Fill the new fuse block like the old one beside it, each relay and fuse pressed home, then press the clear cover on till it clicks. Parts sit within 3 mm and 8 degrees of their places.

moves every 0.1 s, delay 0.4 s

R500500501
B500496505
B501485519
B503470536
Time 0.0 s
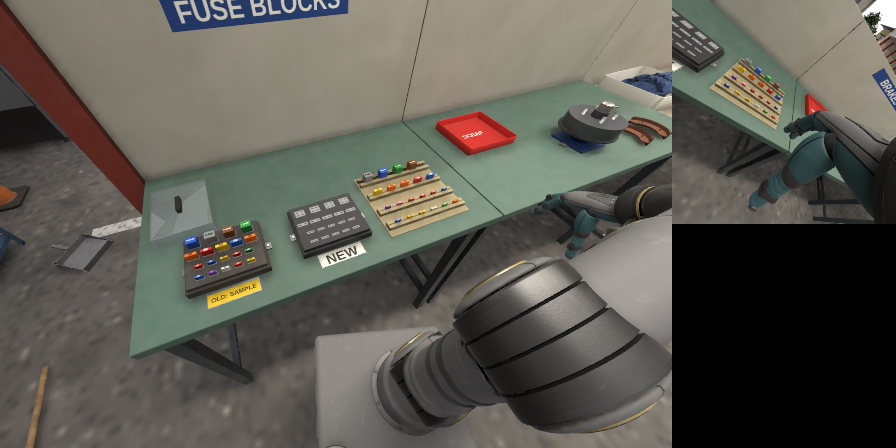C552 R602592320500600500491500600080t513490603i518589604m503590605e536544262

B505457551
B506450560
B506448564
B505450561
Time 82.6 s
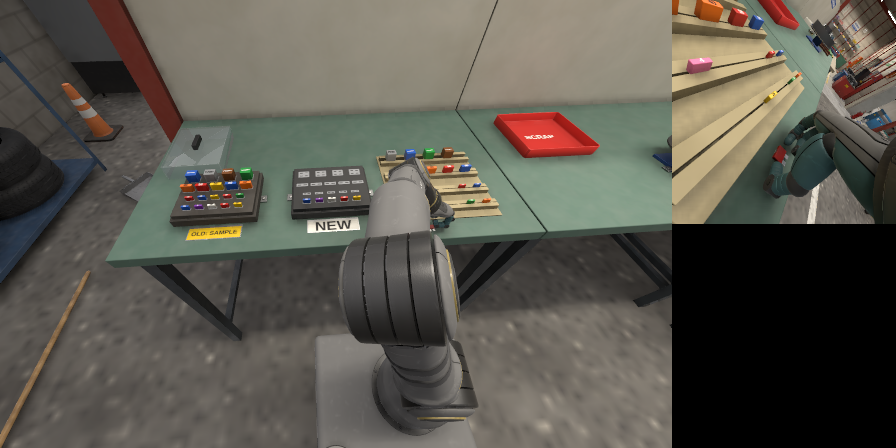C552 R560628347500600500599500511017t514519591i514560592m505537563e512551273

R501503501
R501503500
R501503500
R501500501
R500500500
hold
R500500500i500501500
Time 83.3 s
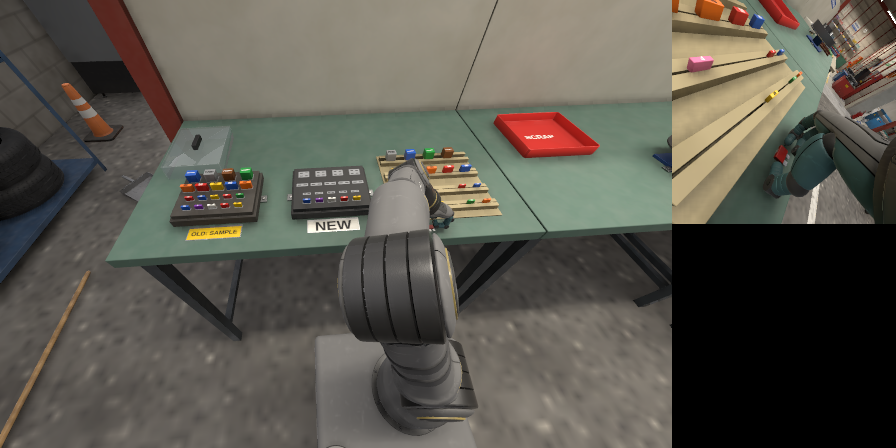C552 R560629348500600500599500511017t514519591i514560591m505537563e512551273

hold
Ri500501500
Rt501501500i500500501
Rt501505500i500496500
hold
Ri500495500
Ri501495500
Rt500501500i501495500
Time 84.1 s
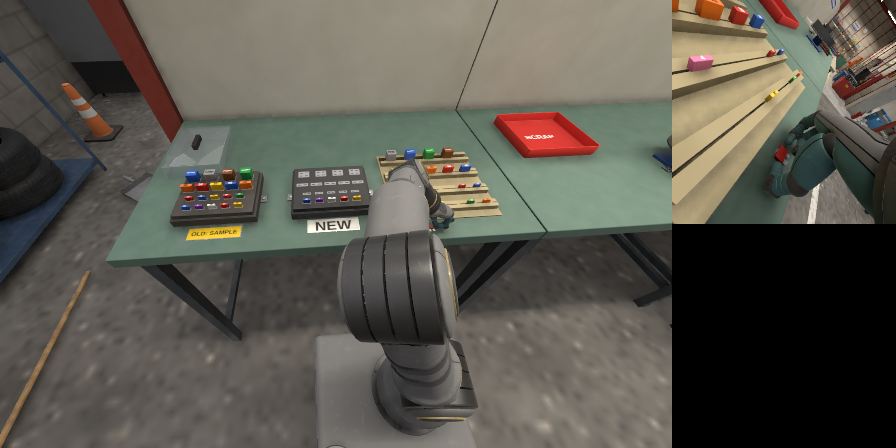C552 R560629347500600500599500511017t514519591i514560591m505537563e512551273

Rt500501500i501495500
Rt500499500i499500500
Rt500501499i500499499m500500499
Rt500503498i500497498m500500497
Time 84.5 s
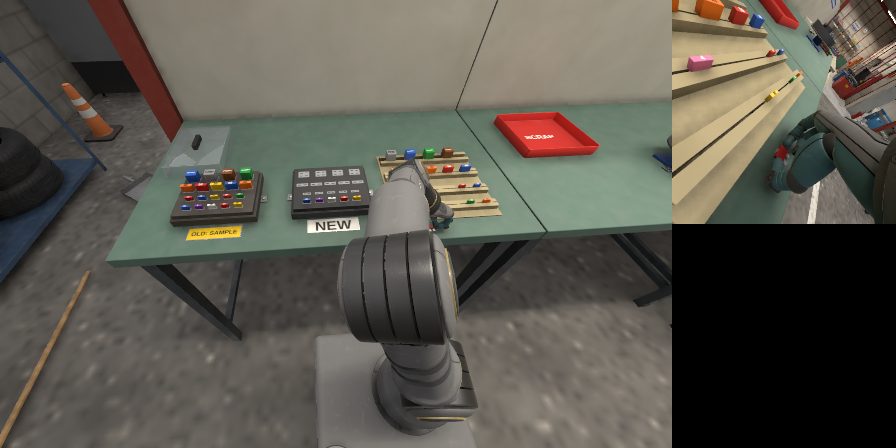C552 R560629347500600500599500511009t515524591i515554591m505537563e512551273

R501501501
R501502501t501504499i501495499m500500497
Rm500500497
R500502500t500504499
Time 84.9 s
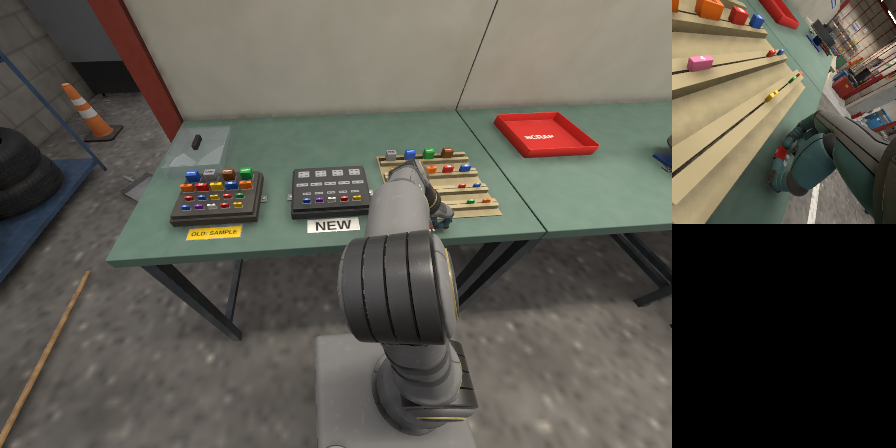C552 R560629347500600500599500511009t514523590i515553591m505537562e512551273

Rm500500497
hold
R500501500
Rm500500498
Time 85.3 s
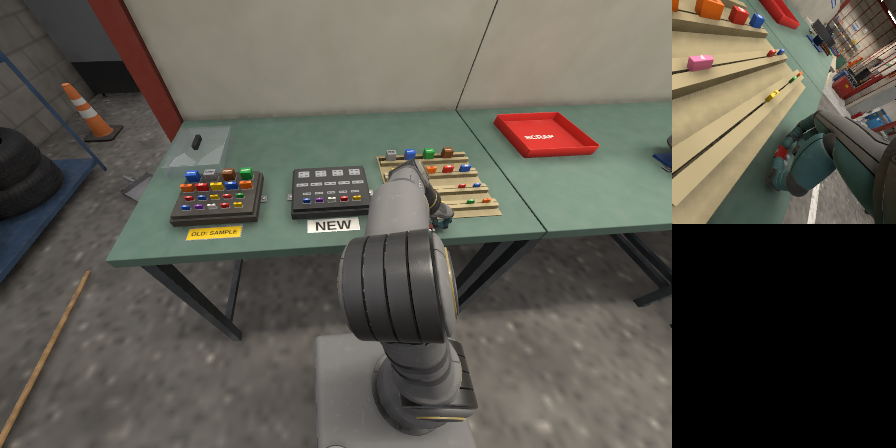C552 R560629348500600500599500511007t515524590i515552591m506537559e512551273

hold
hold
Rm500500498
hold
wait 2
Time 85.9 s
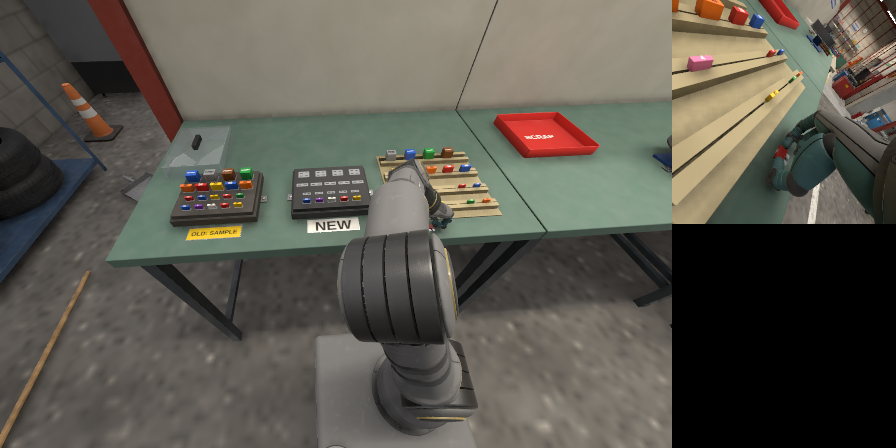C552 R560629348500600500599500511007t515525590i515552591m506537554e512551273

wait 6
R500497500
R500493500
R501490501
R501489501
R501492501
hold
hold
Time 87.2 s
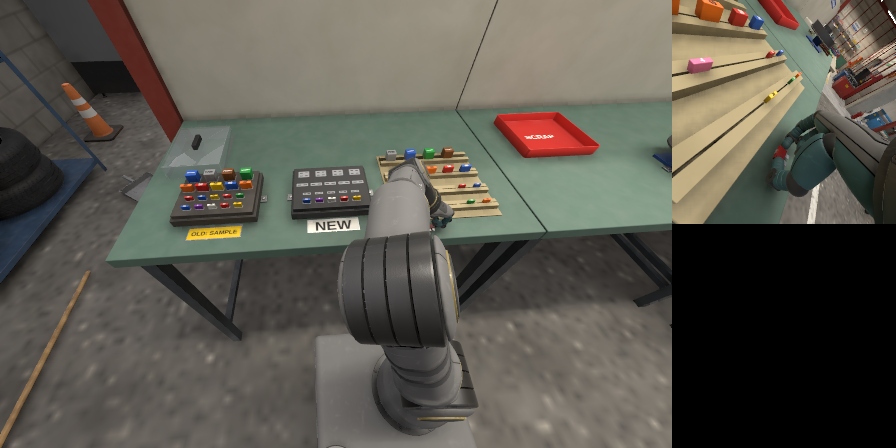C552 R560628347500600500599500511007t515524590i515552592m506537553e512551273

hold
R500496500t501505498i501495497m500501500
R500491500t501507497i501493496
R500485500
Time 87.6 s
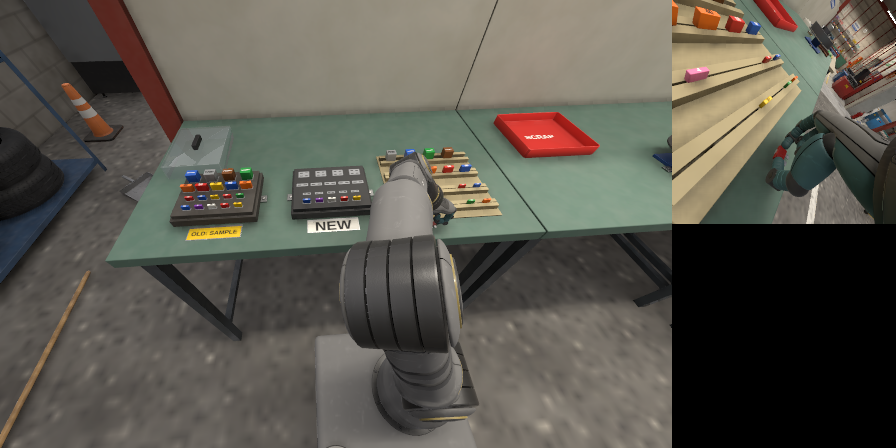C552 R560625348500600500599500511007t515524590i515552592m506537553e513551272

R501480501t501508497i501492496
R501476501
R501475500
R500481500
hold
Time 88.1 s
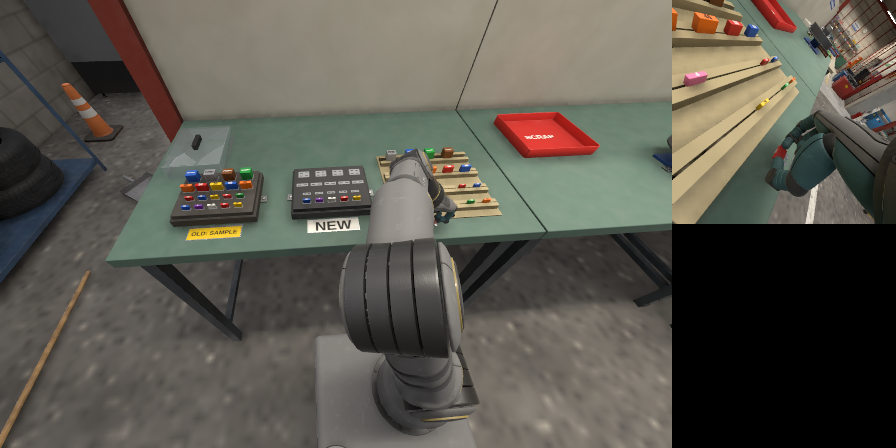C552 R560623347500600500599500511008t515524591i515552592m506538553e512551271

hold
hold
hold
R492495515500501500500
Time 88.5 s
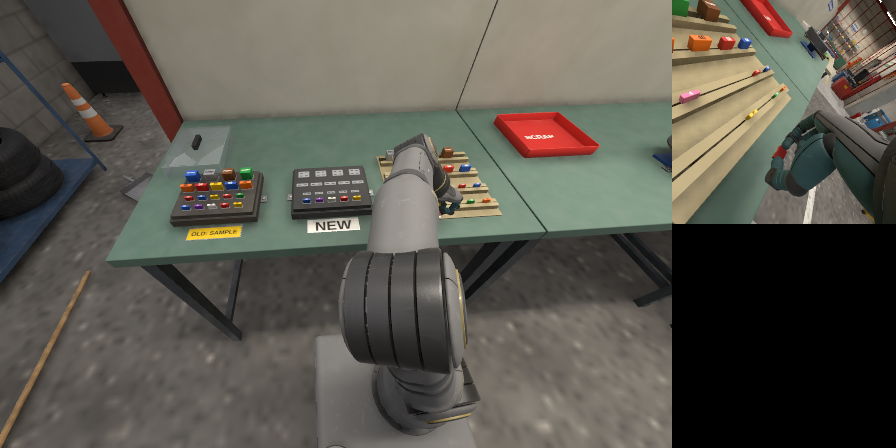C552 R560615347500600500599500511008t515524591i515552591m506538553e512551268

R483490529500502500500
R476486540500503501500
R475486541
R481490529
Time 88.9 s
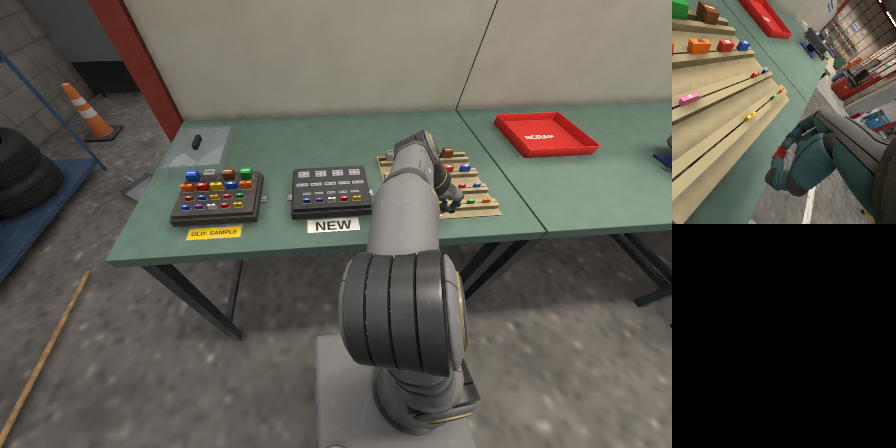C552 R559614348500600500599500511008t515524591i515552591m506538553e513551269

R490496516
R497499505500500500500
hold
hold
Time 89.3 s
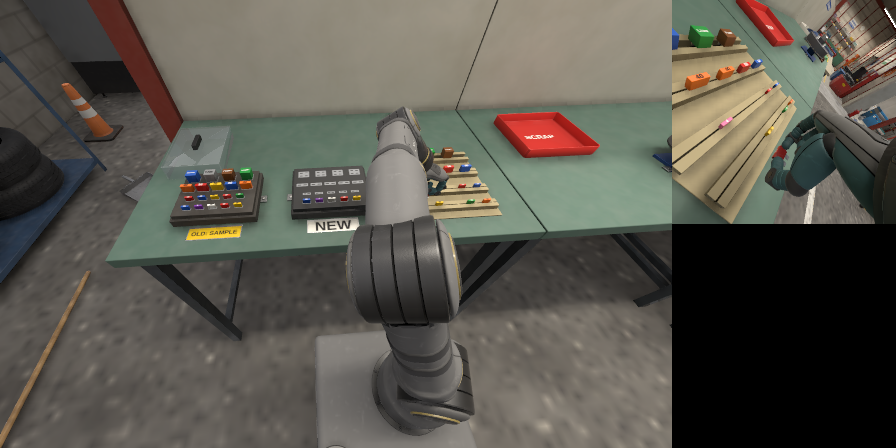C552 R551610361500600500600500508008t515524591i515552591m506538553e513552279

hold
hold
hold
hold
hold
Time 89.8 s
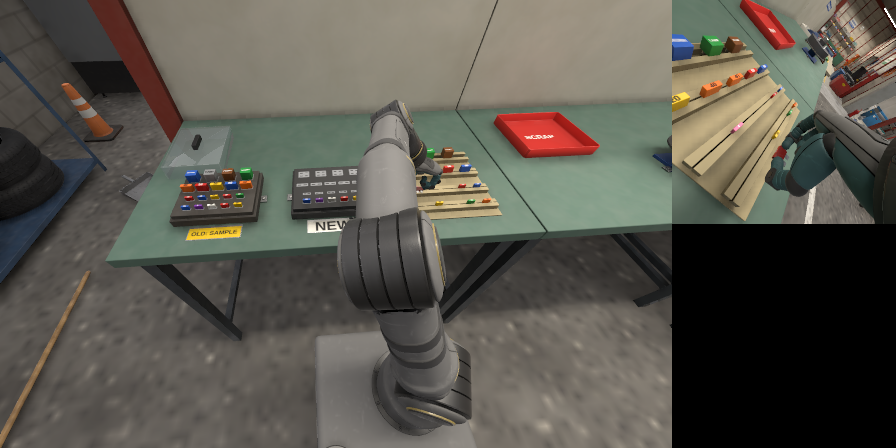C552 R551609362500600500600500508008t515524591i515552591m506538553e512553280

R501500501
R501500502 B499500500
R500500504 B497500500
R500500505 B495500500
R500500507 B493500500
R500500510 B492500499
R500500512 B490500499
R499500514 B489500500
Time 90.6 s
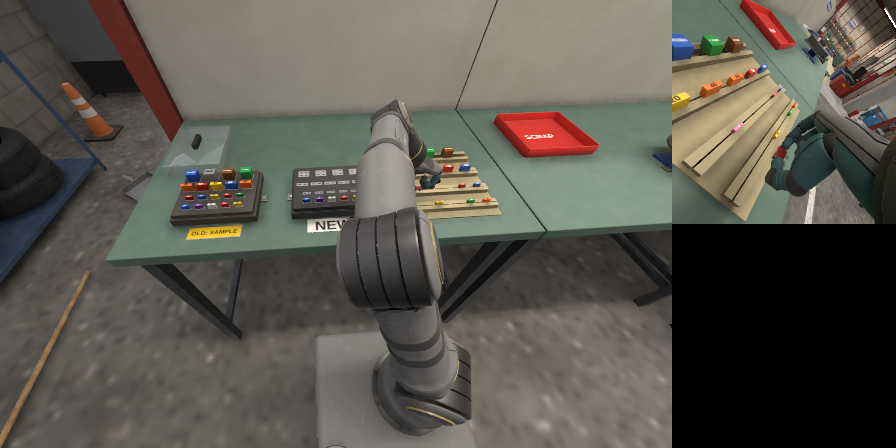C552 R551609362500600500600500508008t515524591i515552591m506538553e512553281

R499499515 B488500500
R499499517 B487500499
R499500518 B486500499
R499500518 B485500499
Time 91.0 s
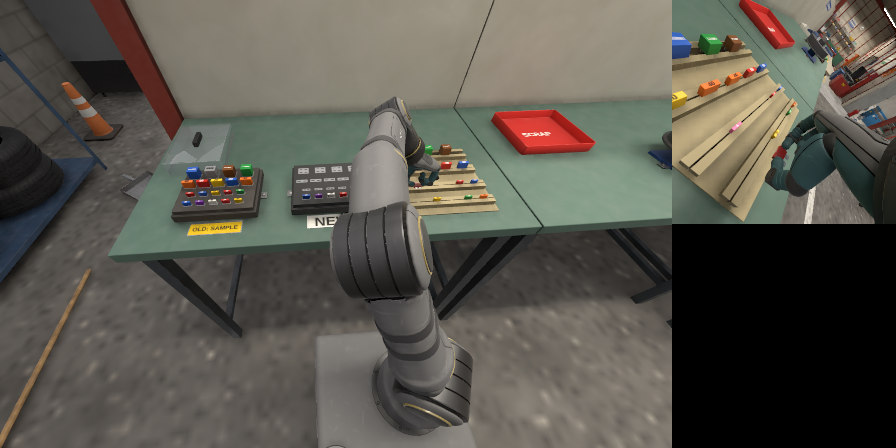C551 R552606365500600499600500509008t515524591i515552591m506538553e513551283

R498500520 B485500499
R499500521 B484500499
R498500522 B484500500
R499500521 B483500500
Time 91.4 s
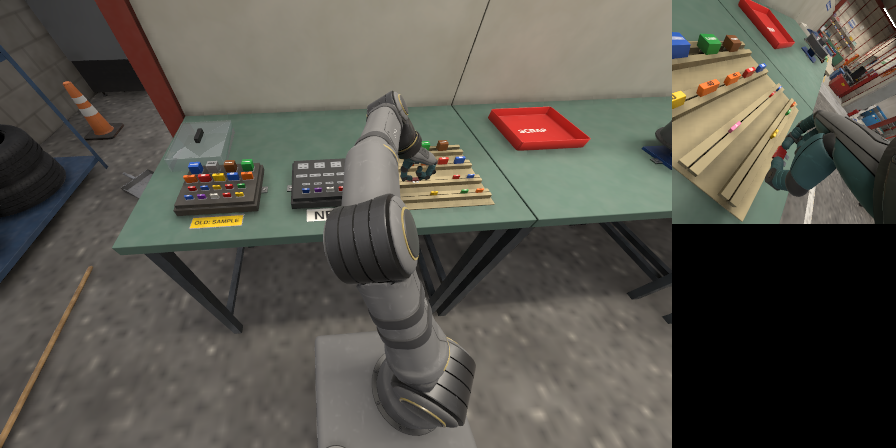C551 R549607372500600499600500509008t515524591i515552591m506538553e509556290

R498500521 B483500499
R499500521t499508496 B483500499
R498500521 B484500499
R499500521 B485500499
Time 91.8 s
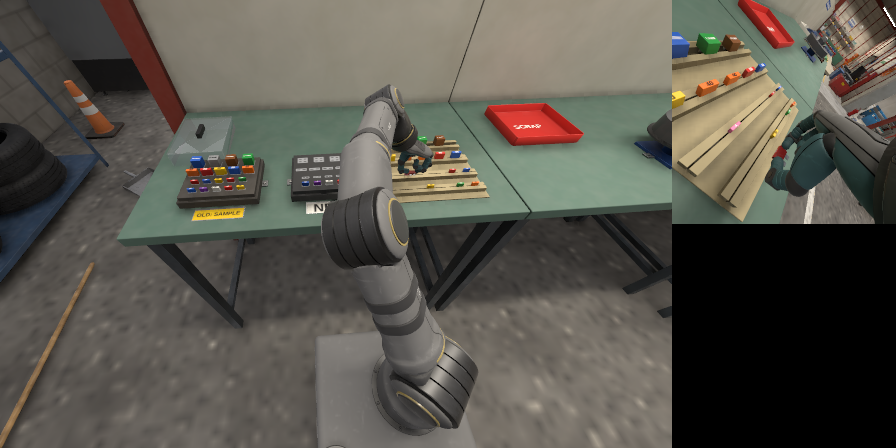C551 R553606380500600499600500508008t515524591i515552591m506538553e512558299

R499500520 B485500499
R499500519 B485500500
R499500517 B486501500
R499500516 B488501499
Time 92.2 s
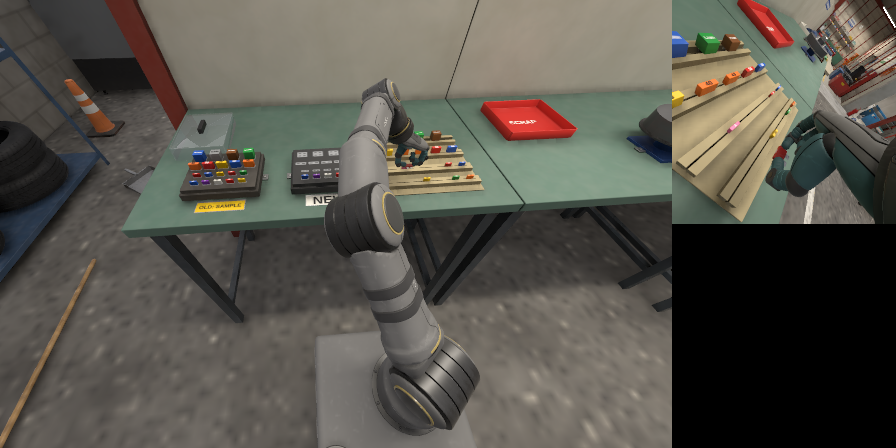C552 R548609384500600499600500509008t515524591i515552592m506538553e509566302

R499500515 B489500499
R500500514 B490499500
R500499511 B492500500
R499500510 B494500499
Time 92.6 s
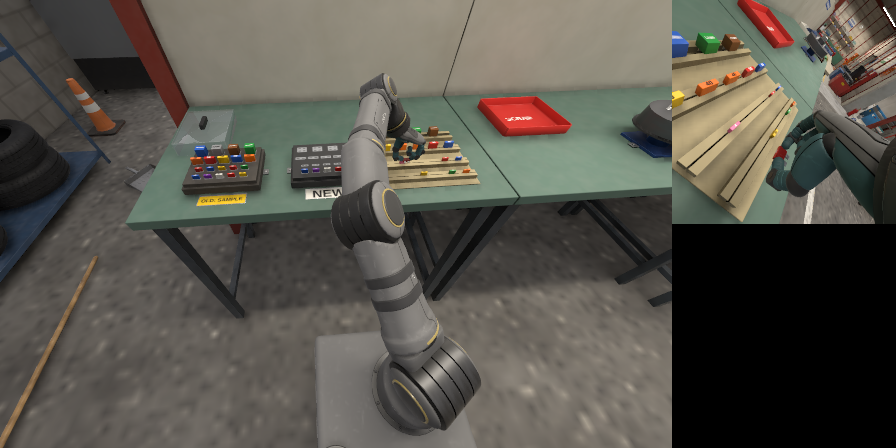C552 R551610395500600499600500509008t514524591i515552592m506538553e516572312

R499500508 B495500499
R500500506 B496500500
hold
hold
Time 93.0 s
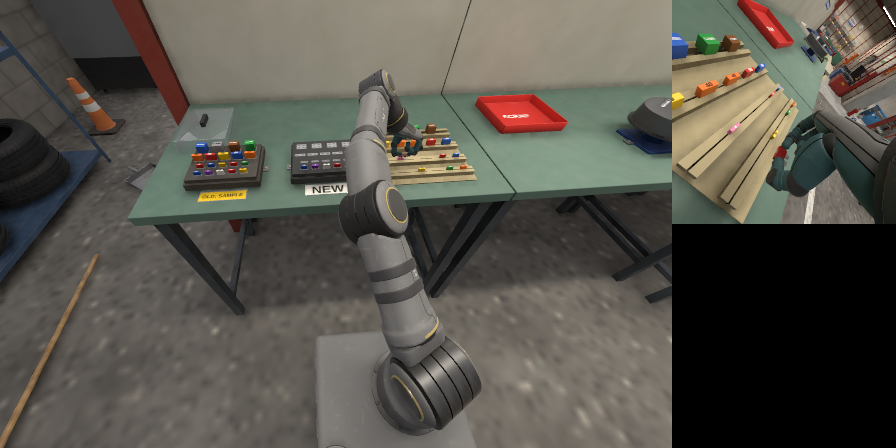C552 R547608396500600500600500508008t514525591i515552592m506538553e514574314

R501500501
hold
hold
R500500499508500501500
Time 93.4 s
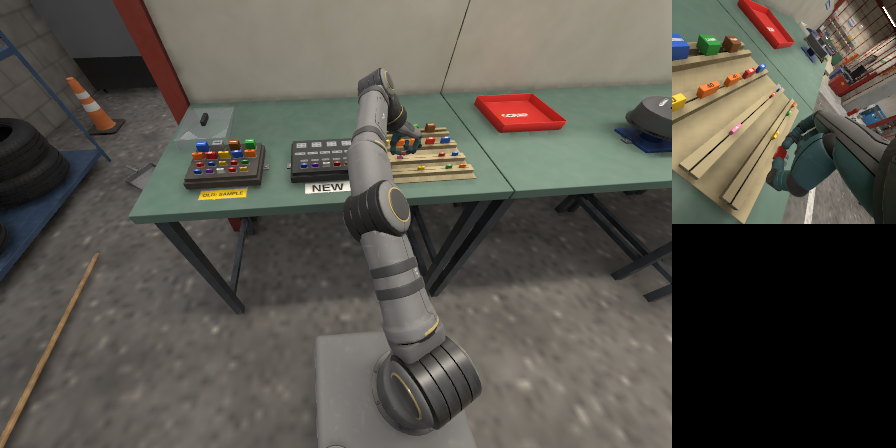C551 R552604400500600500600500509008t514525591i515552592m506538553e521572319

R500501498516500501500
R500502496522500502500
R500504495523500502500
R501504496524500502500
R501504496524500502500
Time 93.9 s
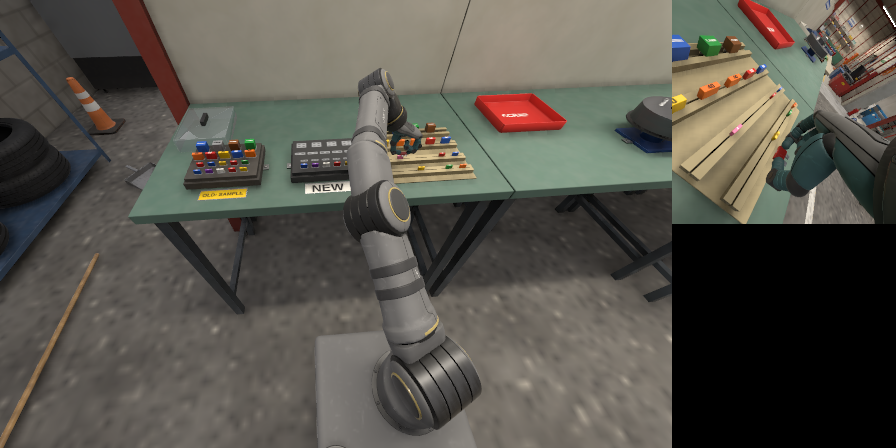C551 R552604401499600504600500509008t514525591i515552592m506538553e518569315

R501504496524500502500
R500504496524500502500
R500505497524500502500
R500505497524500502500
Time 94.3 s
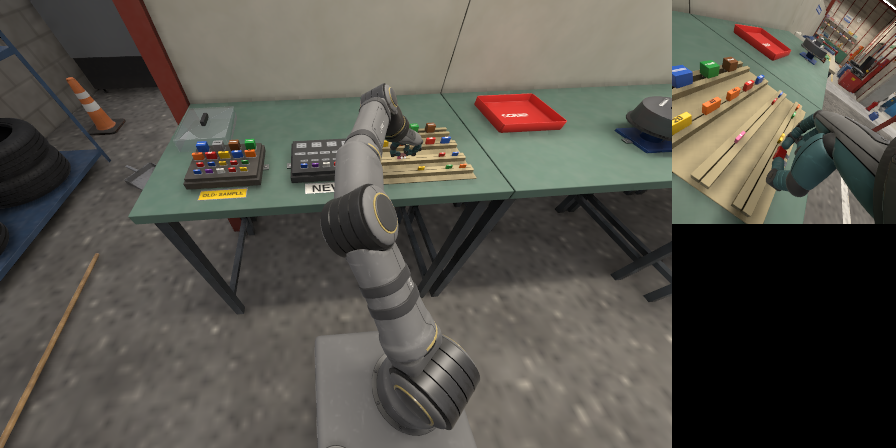C551 R552605400497595531600500509008t514525591i515552592m506538553e510561303

R501505498524500502500
R501505498524500502500
R500505498524500502500
R500505498524500502500
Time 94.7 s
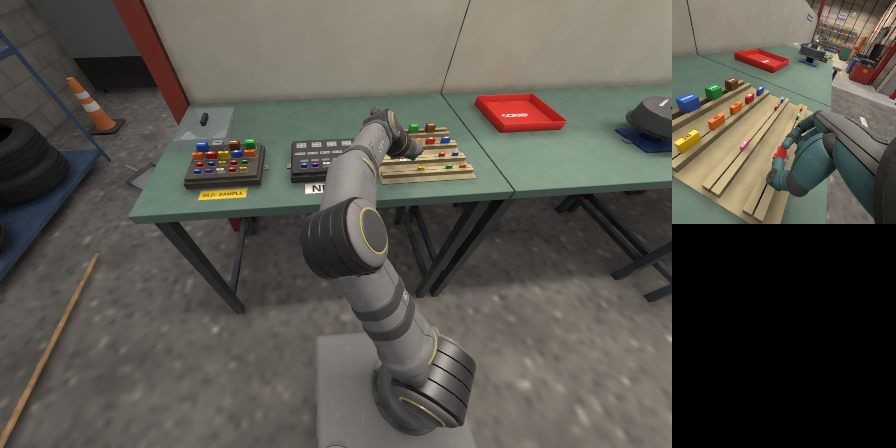C551 R551606400495583556600500509008t514525591i515552592m506538553e505559294

R500505498524500502500
R501505498525500502500
R500505498525500502500
R501505498523500502500
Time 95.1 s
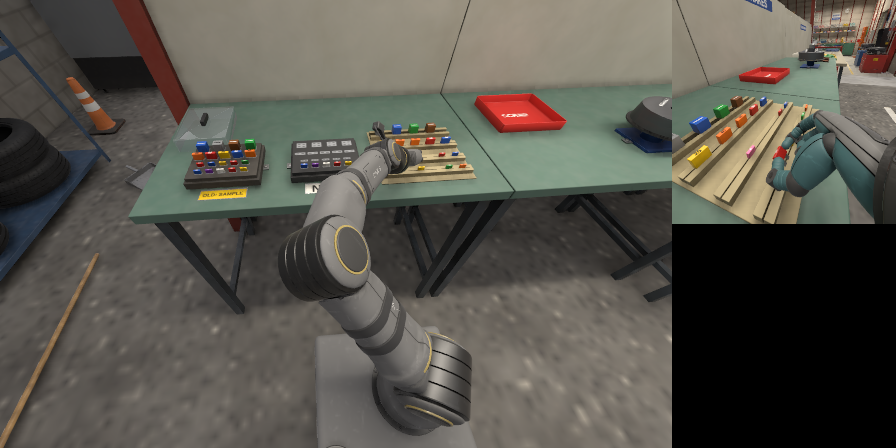C551 R551607400493567574600500509008t514525591i515552592m506538553e500560290

R501503499516500501500
hold
hold
hold
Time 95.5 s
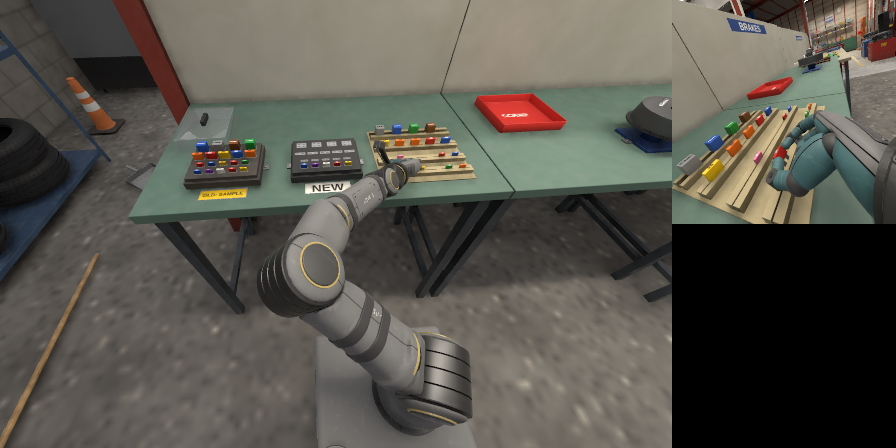C551 R551608400492539592600500509008t514525591i515552592m506538553e491571289

hold
R500506503
R500511506
R500515508
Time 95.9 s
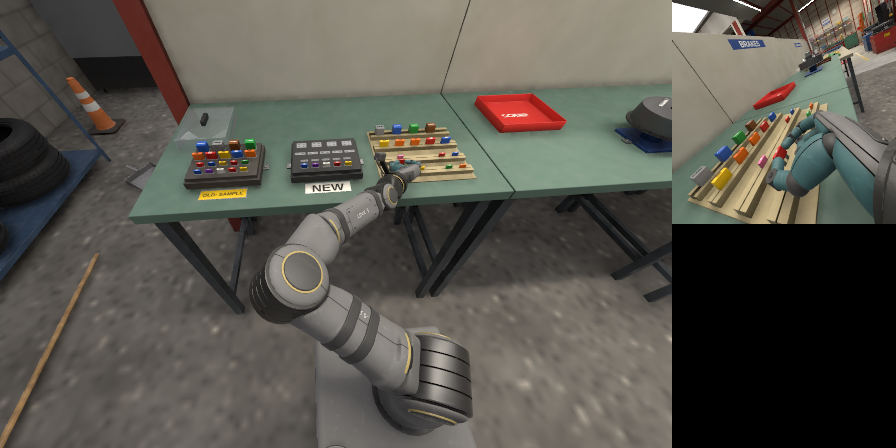C551 R551608399491529595600500509008t514525591i515552592m506538553e489574289

R500515508
R501511505t501508497i502491496
hold
R501502501
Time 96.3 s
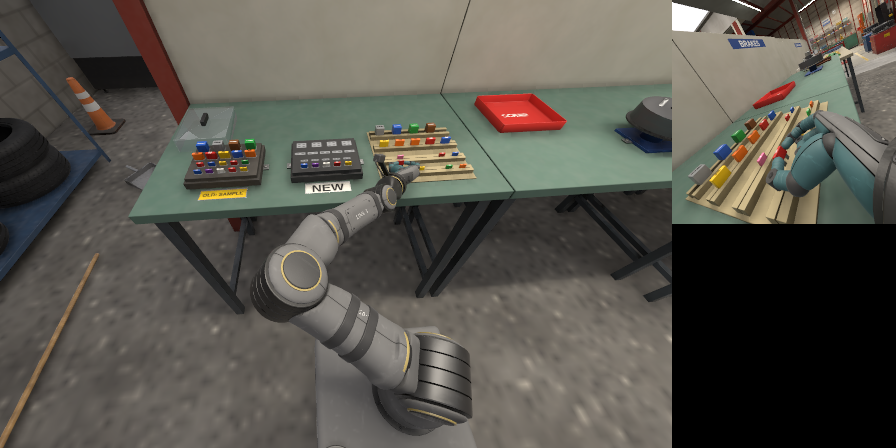C551 R551611401491530595600500509008t514525591i515552592m506538553e488576291

hold
hold
R502502501
R502504501
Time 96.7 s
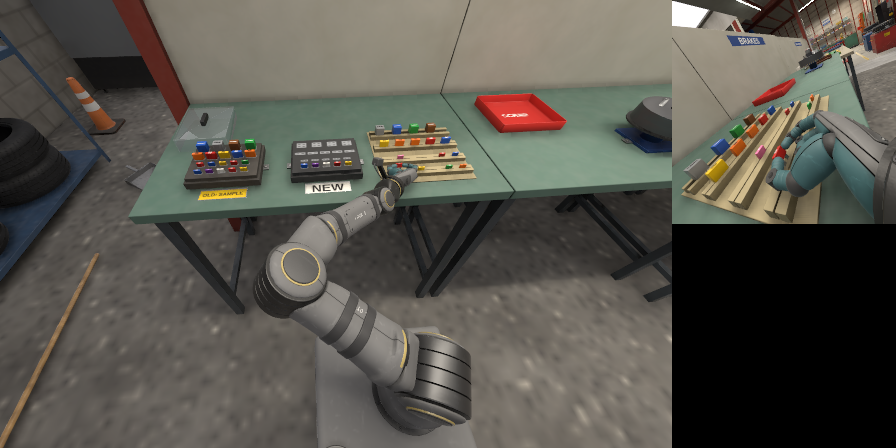C551 R551614402491530595600500509008t515524591i516551592m506538553e488578292

R502505501
R501505500
R501503499
R501502498e498504499
R501502498
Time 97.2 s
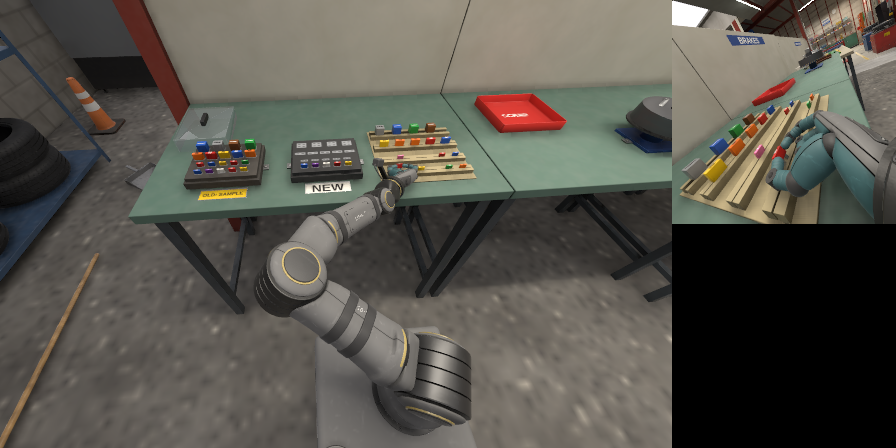C551 R551615402491530595600500509008t515524591i516551592m506538553e488579293

hold
R501501499
R501501499
hold
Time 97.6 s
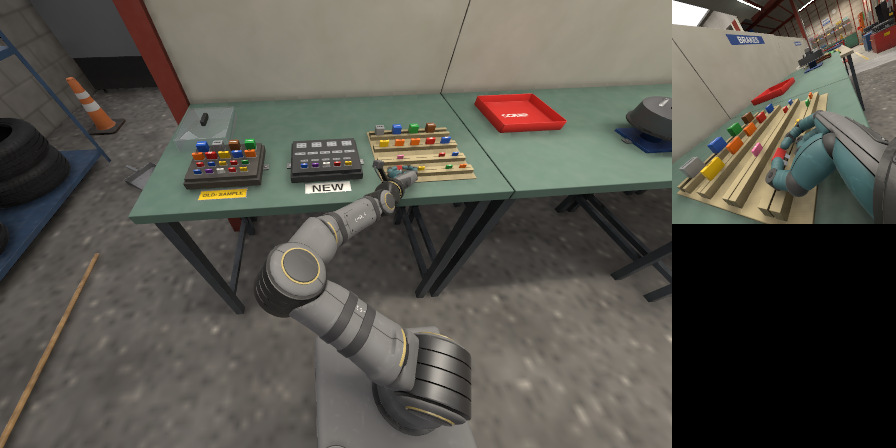C551 R551616402491530595600500509008t515524591i516551592m506538553e488579293

R501501499
R501501499
hold
hold
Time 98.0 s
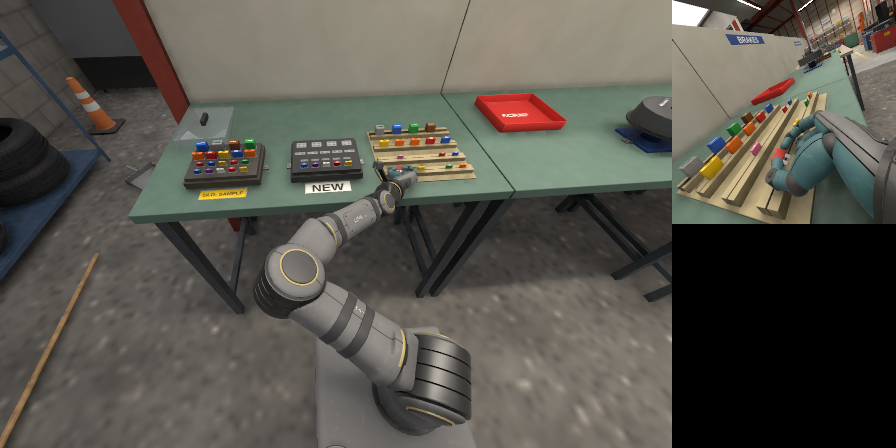C551 R551616402491530595600500509008t515524591i516551592m506538553e487580293

hold
Rt500504498i500496498
Rt499500500i500499500
Rt500499500i500501500
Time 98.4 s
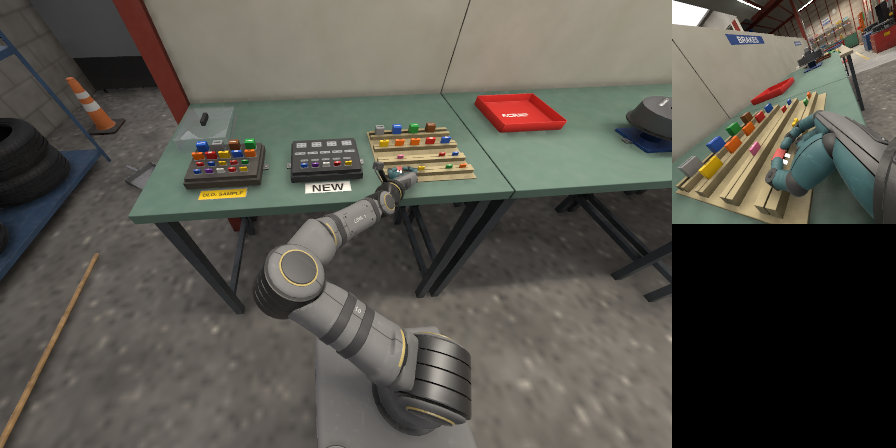C551 R551616401491530595600500509008t515524591i516551592m506538553e487580293

Rt500498500i500502500
Rt500497500i500503500
Rt499494500i499507500m500499503
R500500500i499508500m500500505
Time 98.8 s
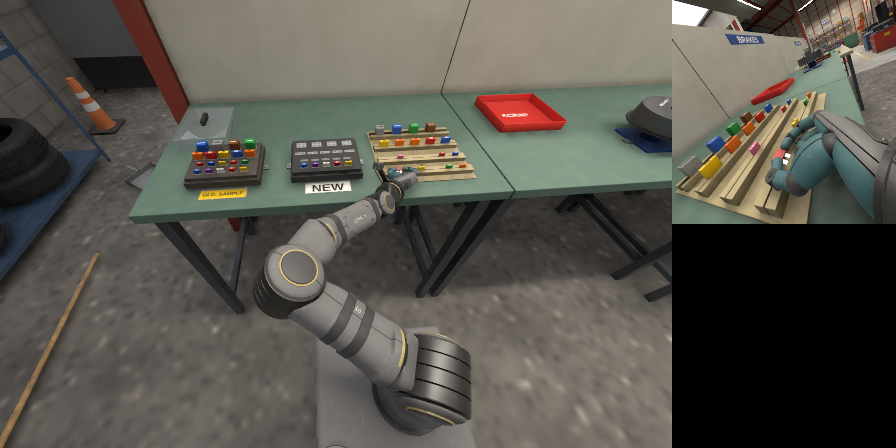C551 R552616401491530595600500509008t515524591i516551592m506538553e487580293

Rm500500505
Ri499503499m500500505
R501500500m500499504
Rm500499504
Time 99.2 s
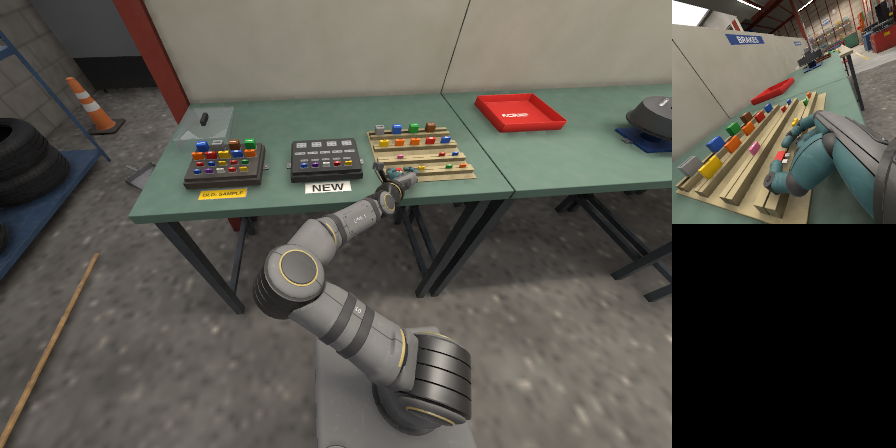C551 R551616401491530595600500509016t514519591i515557592m506537555e487580293

hold
hold
hold
R501494500
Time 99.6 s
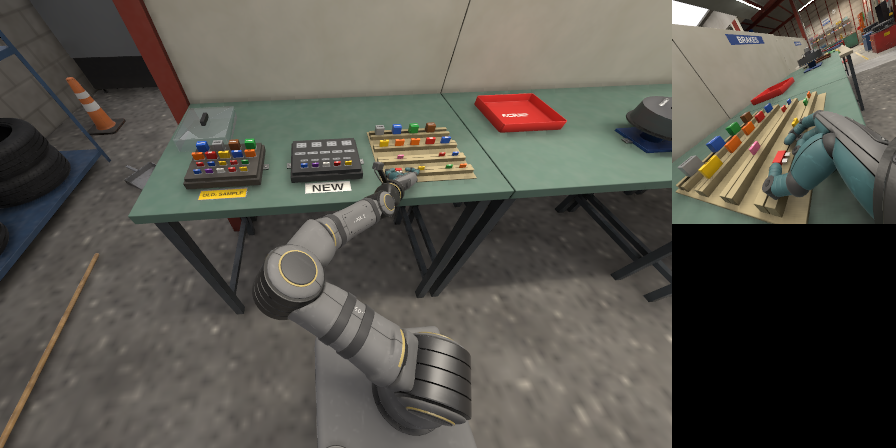C551 R551616401491530595600500509018t514517591i514560591m506537562e487580293

R501489500499500500500
R501489501493500500500
R500492501485500499500
R500496501479500498500
R500497501477500498500
R501498501476500498500
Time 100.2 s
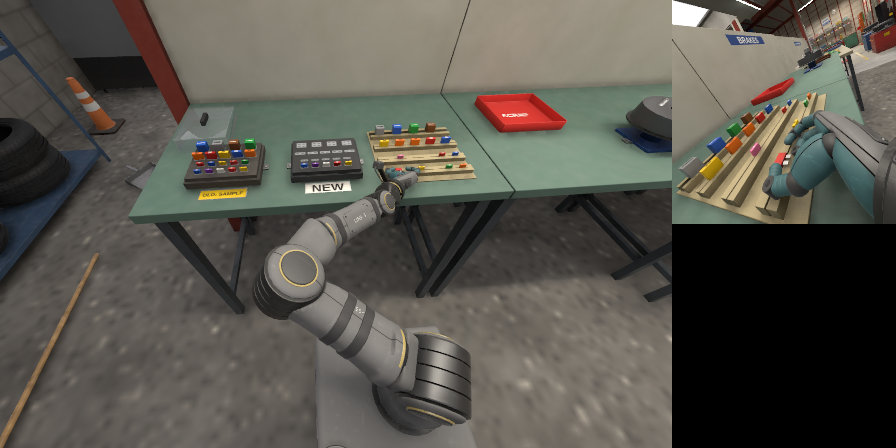C551 R552614401492530595600500509018t514517591i514560591m506537562e488577292

R501498501476500498500
R501498501476499498500
R501497502476499498500
R500497502476500498500
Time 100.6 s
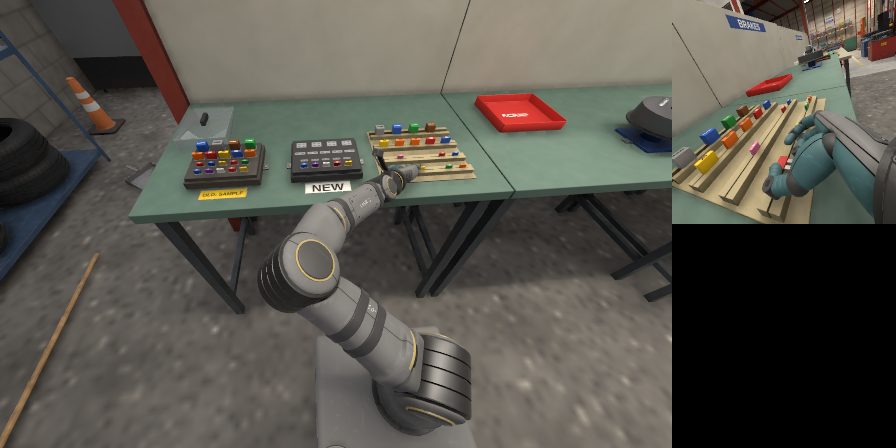C551 R551614401493551586600500509018t514517591i514560591m506537562e495567292

R500497502476500498500
R500498502477500498500e519495517
R500498502477500498500
R501499502477500498500
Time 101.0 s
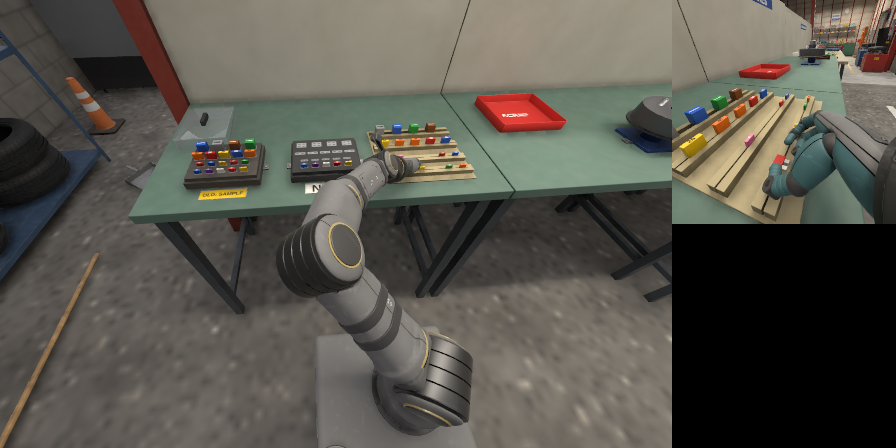C551 R551614401493571570600500509018t514517591i514560591m506537562e501562293

R501499502476500498500
R500500502476500498500
R500500503476500498500
R500500503476500498500
